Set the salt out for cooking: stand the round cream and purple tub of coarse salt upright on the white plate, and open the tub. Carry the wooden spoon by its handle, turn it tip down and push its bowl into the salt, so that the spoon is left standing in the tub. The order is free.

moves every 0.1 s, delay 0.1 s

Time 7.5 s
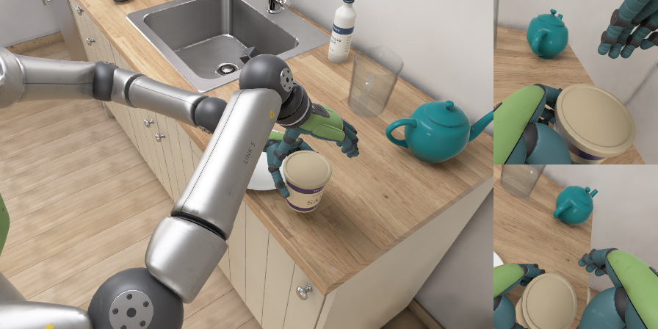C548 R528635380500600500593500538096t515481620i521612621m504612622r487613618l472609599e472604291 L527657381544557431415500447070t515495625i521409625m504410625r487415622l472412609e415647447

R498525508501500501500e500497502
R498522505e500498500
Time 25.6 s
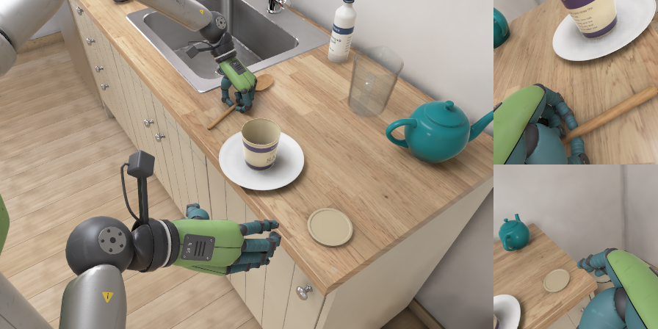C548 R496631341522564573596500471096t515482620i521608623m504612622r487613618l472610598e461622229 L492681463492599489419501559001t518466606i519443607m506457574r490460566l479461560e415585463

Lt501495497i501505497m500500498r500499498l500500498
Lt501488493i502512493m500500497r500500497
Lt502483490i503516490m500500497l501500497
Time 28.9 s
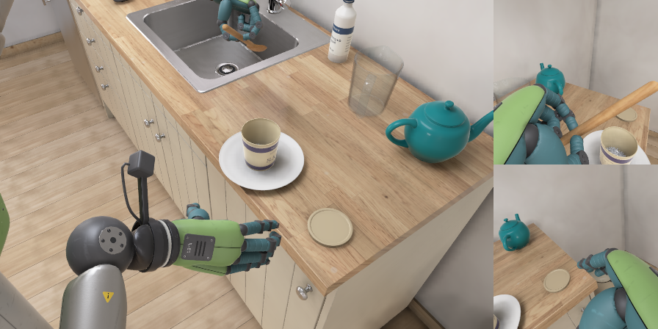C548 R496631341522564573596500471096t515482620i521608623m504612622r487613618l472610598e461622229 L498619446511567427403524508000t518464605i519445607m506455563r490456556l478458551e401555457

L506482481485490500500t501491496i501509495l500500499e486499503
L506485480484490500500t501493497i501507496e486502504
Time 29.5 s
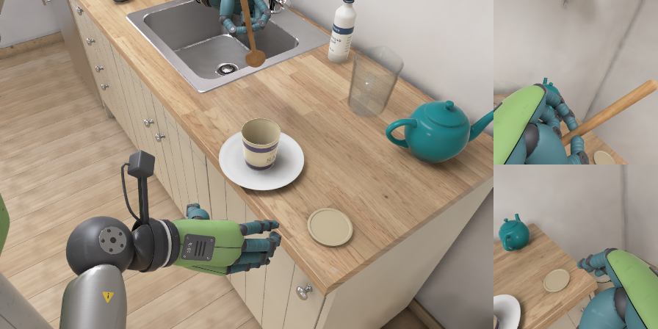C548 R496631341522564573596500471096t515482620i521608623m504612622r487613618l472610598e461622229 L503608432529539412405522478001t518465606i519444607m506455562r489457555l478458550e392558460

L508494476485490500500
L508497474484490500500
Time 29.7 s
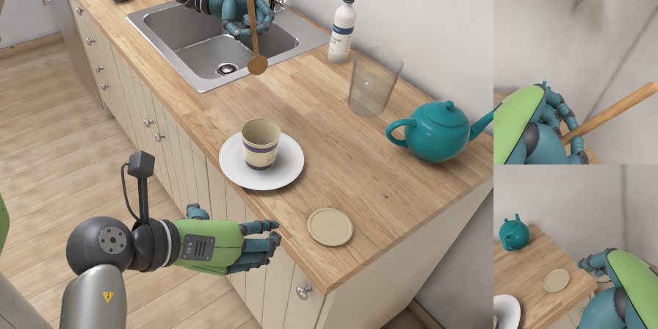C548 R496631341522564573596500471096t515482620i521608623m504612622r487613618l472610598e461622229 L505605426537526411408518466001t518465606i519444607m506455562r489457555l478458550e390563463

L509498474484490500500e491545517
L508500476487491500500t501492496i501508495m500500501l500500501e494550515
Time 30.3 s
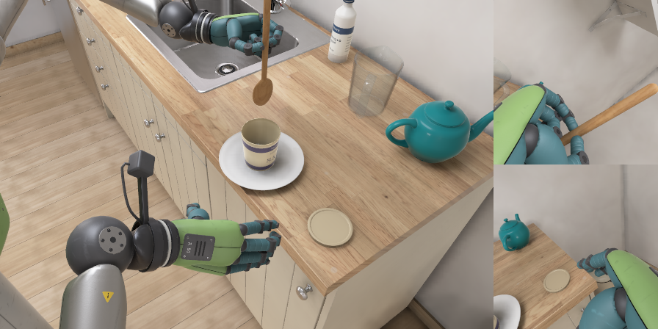C548 R496631341522564573596500471096t515482620i521608623m504612622r487613618l472610598e461622229 L510603413551503414414507449001t518465606i519444607m506455563r489457555l477458551e388586470

L505499485491493500500
L504500490494495500500
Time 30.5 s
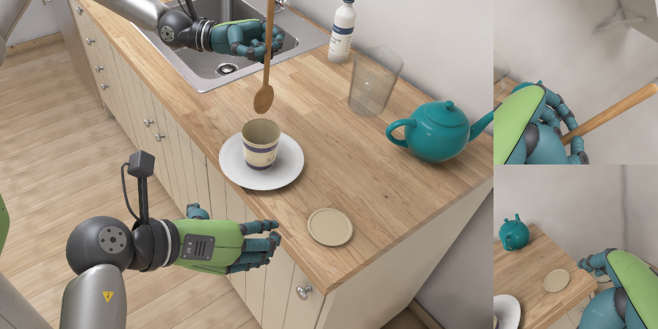C548 R496631341522564573596500471096t515482620i521608623m504612622r487613618l472610598e461622229 L511603409556496417417502444001t518465606i519444607m506455563r489457555l478458551e393581468

L503501494497497500500
hold
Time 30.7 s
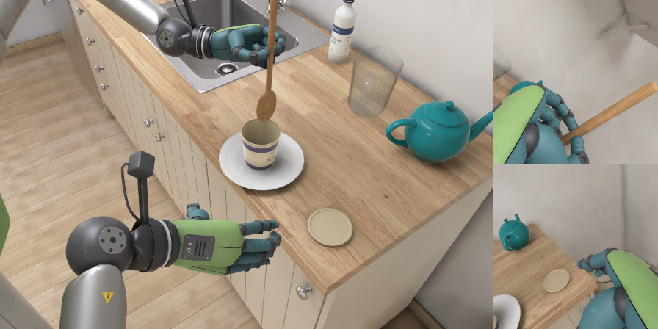C548 R496631341522564573596500471096t515482620i521608623m504612622r487613618l472610598e461622229 L512603408557494418418501442001t518465606i519444607m506455563r489457555l478458551e395578467

hold
hold
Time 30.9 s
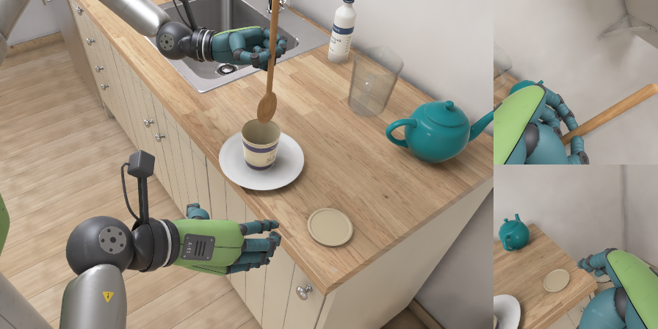C548 R496631341522564573596500471096t515482620i521608623m504612622r487613618l472610598e461622229 L512603407558494419419500442001t518465606i519444607m506455563r489457555l478458551e396578467

L501507499500500501500
L502515497501500501500
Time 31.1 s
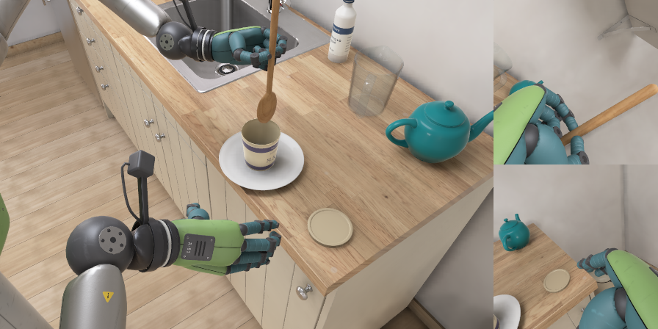C548 R496631341522564573596500471096t515482620i521608623m504612622r487613618l472610598e461622229 L512603407558493419419500442001t518465606i519444607m506455563r489457555l478458551e396578467

L504523495503500502500
L504527494503500502500
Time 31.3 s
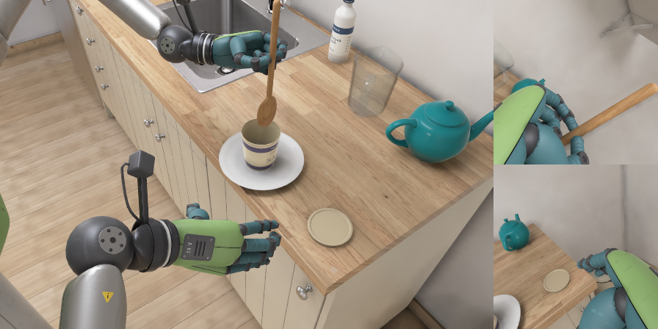C548 R496631341522564573596500471096t515482620i521608623m504612622r487613618l472610598e461622229 L513609406558496419419500442001t518465606i519444607m506455563r489457555l478458551e400577466

L504528494503500502500
L504527494503500502500
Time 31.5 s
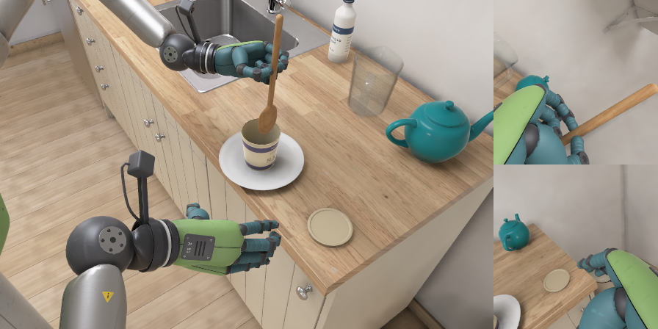C548 R496631341522564573596500471096t515482620i521608623m504612622r487613618l472610598e461622229 L514615405558499419419500442001t518465606i519444607m506455563r489457555l478458551e404576465

L504524495504500502500
L504520495504500502500
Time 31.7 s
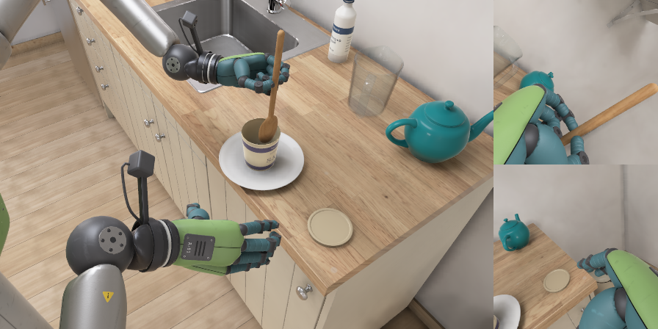C548 R496631341522564573596500471096t515482620i521608623m504612622r487613618l472610598e461622229 L515620404558501419419500442001t518465606i519444607m506455563r489457555l478458551e408576464

L503517496503500502500
L503515497503500502500
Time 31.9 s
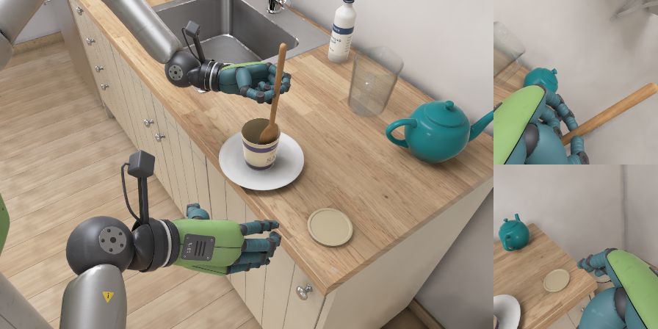C548 R496631341522564573596500471096t515482620i521608623m504612622r487613618l472610598e461622229 L515624403558504419419500442001t518465606i519444607m506455563r489457555l478458551e411576462

L502513497503500502500
L502511496503500502500
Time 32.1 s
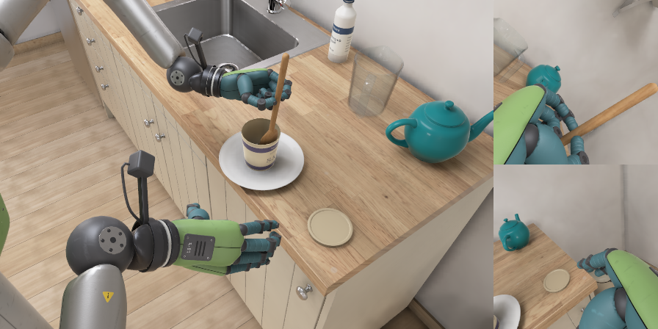C548 R496631341522564573596500471096t515482620i521608623m504612622r487613618l472610598e461622229 L516627402558506419419500442001t518465606i519444607m506455563r489457555l478458551e413576462

L502511496502500502500
L502511497502500502500
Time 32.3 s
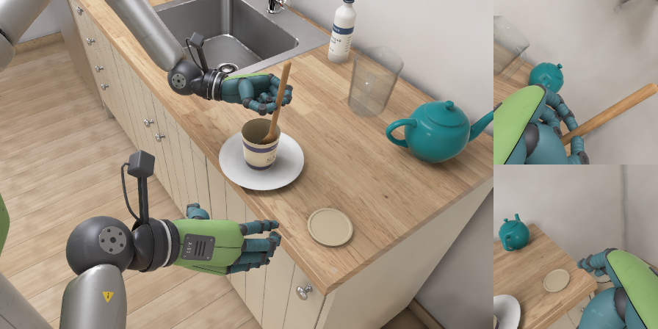C548 R496631341522564573596500471096t515482620i521608623m504612622r487613618l472610598e461622229 L517630401558509419419500442001t518465606i519444607m506455563r489457555l478458551e415576461

L502511498503500502500
L502509497
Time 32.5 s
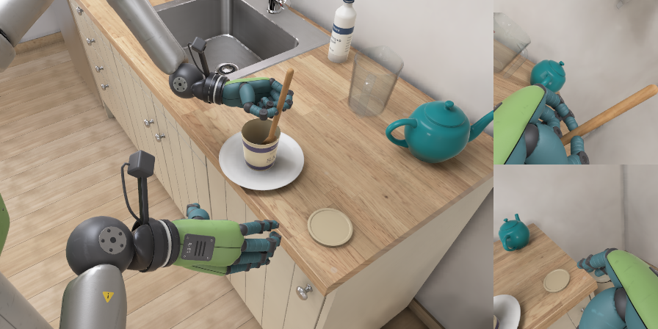C548 R496631341522564573596500471096t515482620i521608623m504612622r487613618l472610598e461622229 L517632401558511419419500442001t518465606i519444607m506455563r489457555l478458551e417576460

L501506498501500501500
hold
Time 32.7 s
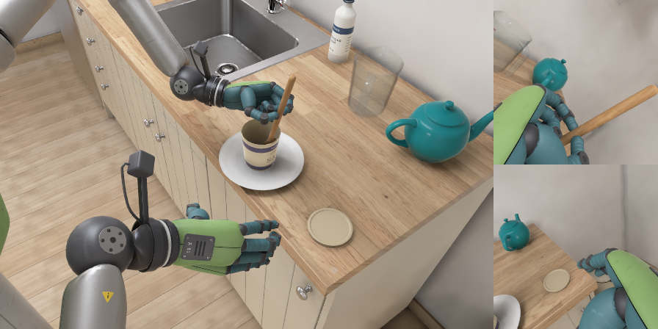C548 R496631341522564573596500471096t515482620i521608623m504612622r487613618l472610598e461622229 L517634400558512419419500442001t518465606i519444607m506455563r489457555l478458551e418576459

hold
hold
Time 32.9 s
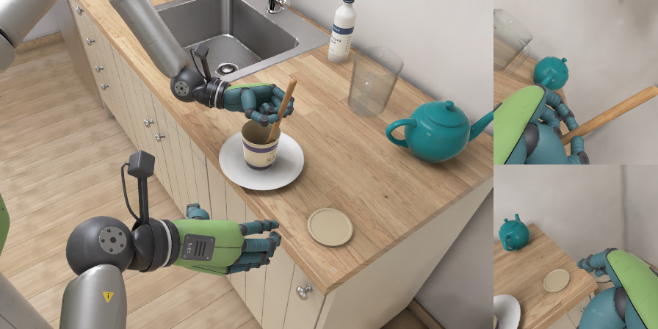C548 R496631341522564573596500471096t515482620i521608623m504612622r487613618l472610598e461622229 L517634400558513419419500442001t518465606i519444607m506455563r489457555l478458551e418576459

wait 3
Lt500496498i501505497
L500500501t500499500i500501500
L499500502t500501500i500499500
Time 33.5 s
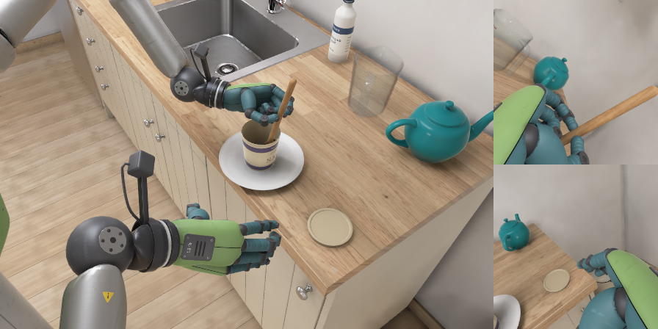C548 R496631341522564573596500471096t515482620i521608623m504612622r487613618l472610598e461622229 L517634400558513419419500442001t518465606i519444607m506455563r489457555l478458551e418576459

Lt500502500i500499500
L499500501t500502499i500498499
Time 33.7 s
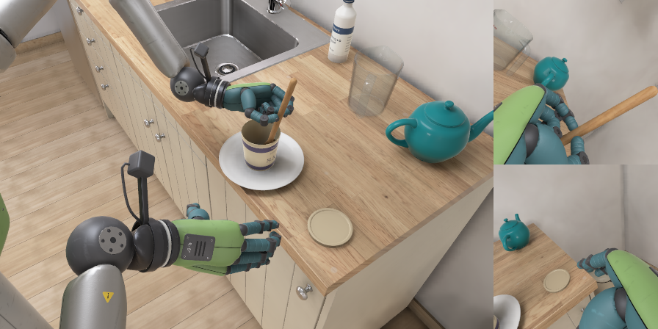C548 R496631341522564573596500471096t515482620i521608623m504612622r487613618l472610598e461622229 L517634401558513419419500442003t518466606i518443608m506455563r489457555l478458551e418576460

L499500502t500503500
L495500507t500508500i499491500m500501503r500502502l500501502
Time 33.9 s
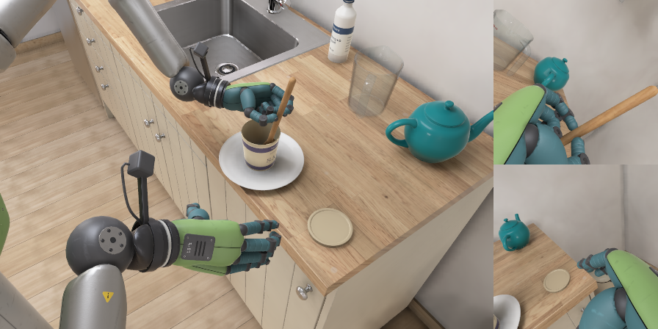C548 R496631341522564573596500471096t515482620i521608623m504612622r487613618l472610598e461622229 L517634401558513419419500442005t518468606i518442607m506455563r489457555l478458551e417576460

L491500513t499512501i498486500m500502507r500501504l500501503
L486498519t498515502i498483500m500502507r500502507l501502506
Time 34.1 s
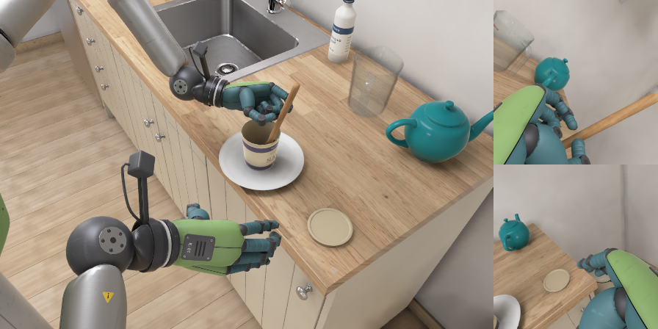C548 R496631341522564573596500471096t515482620i521608623m504612622r487613618l472610598e461622229 L515634404558513419419500442015t518475606i518434607m506456566r489458557l478459552e414577462

L484495524t496516509i497483507m500501507l501501504
L482491527i498487509m500500505r500500504e457511516
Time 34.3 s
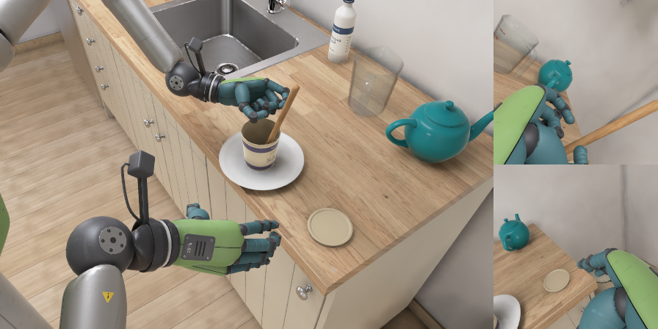C548 R496631341522564573596500471096t515482620i521608623m504612622r487613618l472610598e461622229 L511633409558513419419500442029t516484609i516423609m506457570r490459562l478460556e406579465

L481489528r500500502l500500502e449520516
L482489525t499502502r500500502e450524513
